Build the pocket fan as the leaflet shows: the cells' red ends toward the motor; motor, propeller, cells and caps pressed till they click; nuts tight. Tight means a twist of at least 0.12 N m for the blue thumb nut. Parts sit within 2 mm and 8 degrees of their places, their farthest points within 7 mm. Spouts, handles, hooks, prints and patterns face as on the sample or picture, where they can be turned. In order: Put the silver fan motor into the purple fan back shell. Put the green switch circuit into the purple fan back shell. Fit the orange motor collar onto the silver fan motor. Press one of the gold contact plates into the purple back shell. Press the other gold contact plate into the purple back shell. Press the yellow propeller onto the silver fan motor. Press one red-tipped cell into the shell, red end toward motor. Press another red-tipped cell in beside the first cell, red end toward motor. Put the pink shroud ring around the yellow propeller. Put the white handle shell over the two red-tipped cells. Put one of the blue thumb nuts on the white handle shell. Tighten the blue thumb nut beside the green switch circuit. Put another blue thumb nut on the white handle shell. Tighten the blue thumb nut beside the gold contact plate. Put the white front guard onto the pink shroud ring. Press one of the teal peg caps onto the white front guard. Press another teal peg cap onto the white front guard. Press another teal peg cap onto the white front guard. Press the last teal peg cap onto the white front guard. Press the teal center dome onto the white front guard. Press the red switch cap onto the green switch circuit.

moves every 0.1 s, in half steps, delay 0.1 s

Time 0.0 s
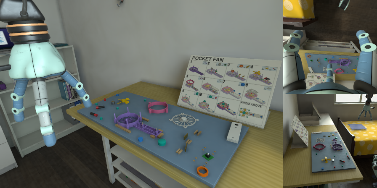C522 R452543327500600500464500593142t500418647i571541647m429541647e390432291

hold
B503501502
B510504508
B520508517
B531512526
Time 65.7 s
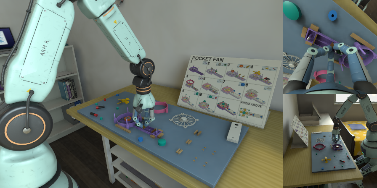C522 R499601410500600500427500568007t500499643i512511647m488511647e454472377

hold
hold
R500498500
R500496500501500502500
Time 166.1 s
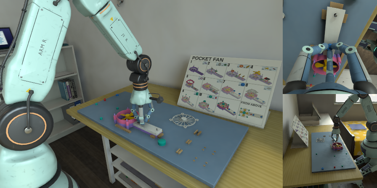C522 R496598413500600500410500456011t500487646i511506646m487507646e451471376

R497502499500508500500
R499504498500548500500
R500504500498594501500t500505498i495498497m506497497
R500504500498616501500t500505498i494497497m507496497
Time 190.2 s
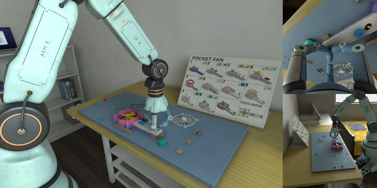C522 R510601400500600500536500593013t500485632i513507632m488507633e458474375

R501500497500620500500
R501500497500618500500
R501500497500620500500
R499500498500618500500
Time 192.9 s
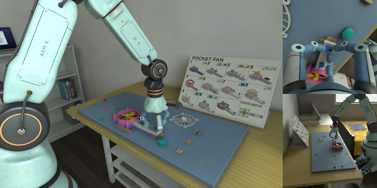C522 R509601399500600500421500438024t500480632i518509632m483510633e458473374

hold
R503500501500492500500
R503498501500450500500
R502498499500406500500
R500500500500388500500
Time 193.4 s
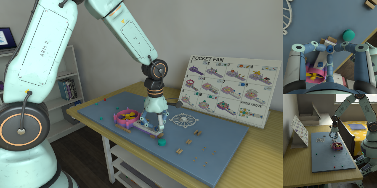C522 R510601399500600500433500426025t500479632i518510632m482510633e458473374

R500500500500380500500
R500500500499380498500
R500500500499382498500
R500500500500380500500
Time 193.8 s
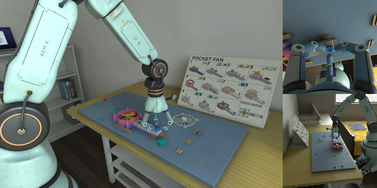C522 R510601399500600500513500401025t500480632i518510632m482510633e458473374

R500500500500380500500
R500500500500382500500
R500500500500382500500
R502500499500382500500
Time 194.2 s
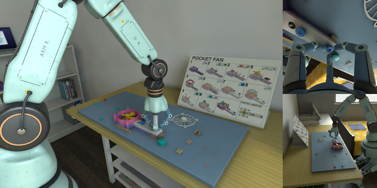C522 R510601399501600500586500449025t500480632i518510632m482510633e458473374

R500500500500382500500
R500500500500382500500
R500500500500380500500
R500500500500382500500
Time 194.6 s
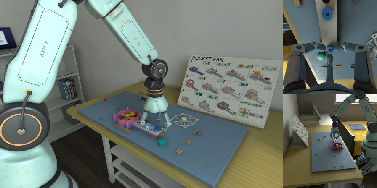C522 R510601399500600501594500535025t500480632i518510632m482510633e458473374

R500500500500382500500
R500500500499380498500
R500500500499382498500
R500500500500382500500
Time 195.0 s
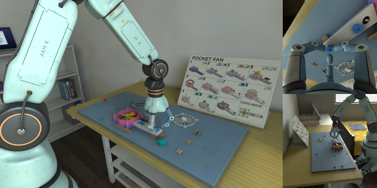C522 R510601399500600501542500591025t500480632i518510632m482510633e458473374

R500500500498380501500
R500500500500380500500
R500500500500382500500
R500500500500380500500
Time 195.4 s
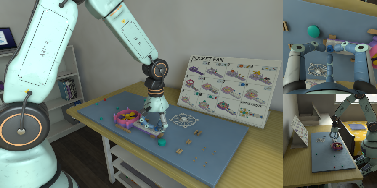C522 R510601399499600500446500584025t500480632i518510632m482510633e458474374

R500502500500380500500
R500502500500382500500
R500502500499392498500
R500500500500432500500
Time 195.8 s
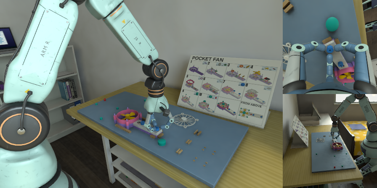C522 R510601399499600500400499510025t500480632i518510632m482510633e459474375

R500500500500474500500
R500500500
hold
Rt500505500i496498500m505498500
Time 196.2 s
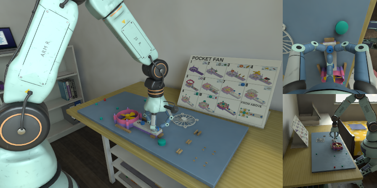C522 R510601399500600499402500478025t500480632i518510632m482510633e458474375

hold
Ri496497500m505498500
Rt500504500i496497500m505497500
Rt500504500i496497500m504497500
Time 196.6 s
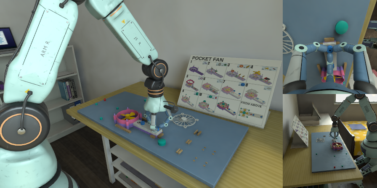C522 R510601399500600499402500479015t500484632i514508632m487508633e458474375

Rt500504500i496498500m500499499
Rt500502498i496498497m505497496
Rt500508493i488493490m513492489
Rt500513490i482489484m519489484
Rt500511492i485491488m516491488
hold
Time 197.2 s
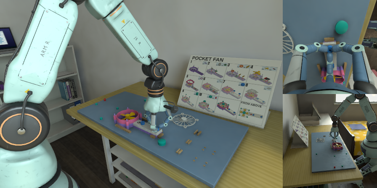C522 R510601399500600499402500479013t500486633i513507633m487507633e458474375

Ri484491487m517491487
R500500500500508500500i485492487m516491488
R500502500500550500500
R500502500500594500500
R500502500500614500500i483491486m516491487
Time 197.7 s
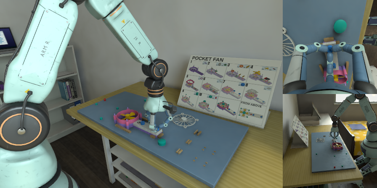C522 R510601400500600499400500495013t500486633i513507633m488507633e458474375

R500502500500620500500t500513490i481490484m518490485
R500502500500618500500t500514489i479489482m519489483
R500502500500618500500t500515488i479489481m520488482
R500500500500620500500
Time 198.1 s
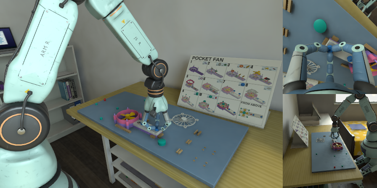C522 R510601399500600500432500573013t500486633i513507633m488508633e458474375

R500500500500618500500
R500502500500620500500
R500502500500620500500
R500500500500620500500
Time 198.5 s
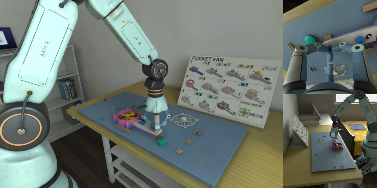C522 R510601399500600500515500599013t500486633i513507633m488508633e458474374

R500500500500618500500
R500500500502618499500
R500500500502620499500
R502502499500620500500
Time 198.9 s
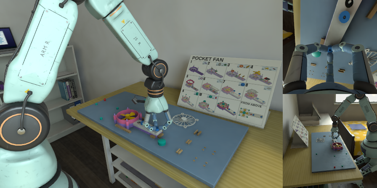C522 R510601399500600500580500560013t500486633i513507633m488508633e458474374

R502502499500618500500
R500500500500620500500
R500500500500618500500
R502502499500618500500i478490480m520488483
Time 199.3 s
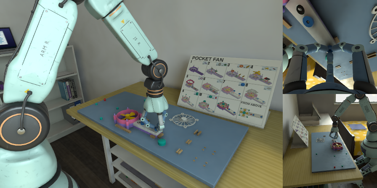C522 R510601399500600500593500463013t500486633i513507633m488508633e458474374

R502502499500618500500
R502500499500618500500
R502500499500618500500
R502502499500618500500
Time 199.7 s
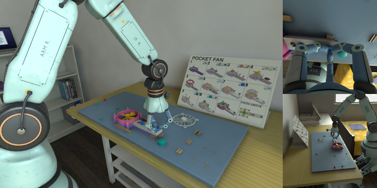C522 R510601399500600500540500408013t500485633i513507633m488507633e458474374

R502502499500620500500
R502502499500618500500
R502500499500610500500
R500500500500570500500
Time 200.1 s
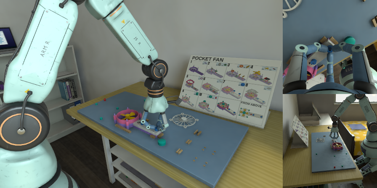C522 R510601400500600500444500417013t500486633i513507633m488508633e458474375

hold
Rt500514489i479491482m518489485
R502500499500500500500t500511492i483493486m514491489
Rt500508494i486495490m511493492
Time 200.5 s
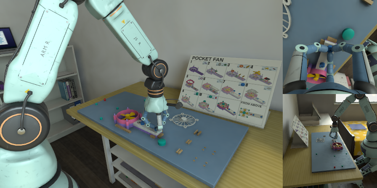C522 R510601400500600500421500438013t500486633i513507633m488508633e458474374

Rt500503498i495498497m504498498
Rt500499500i501500500m499500500
Rt500497500i503502500m497502500
R500500500t500494500i505503500m495503500
Ri505503500m494503500
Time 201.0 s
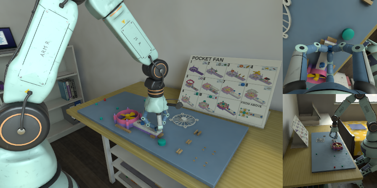C522 R510601399500600500421500438014t500485633i514507633m487508633e458474374

Ri503502500m496502500
Rm498501500
hold
hold
R500500500500492500500
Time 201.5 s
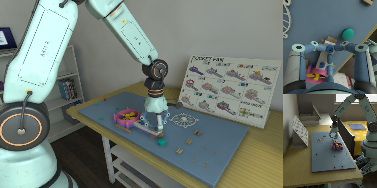C522 R510601399500600500421500438025t500479633i518510633m482511633e458474374

R500500500500450500500
R500500500499406498500
R500500500499386498500
R500500500500382500500
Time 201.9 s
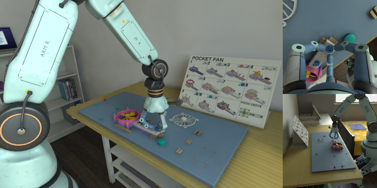C522 R510601399500600500440500420026t500479633i518510633m482511633e458474374

R500500500500380500500
R500500500500380500500
R500500500500382500500
R500500500500382500500
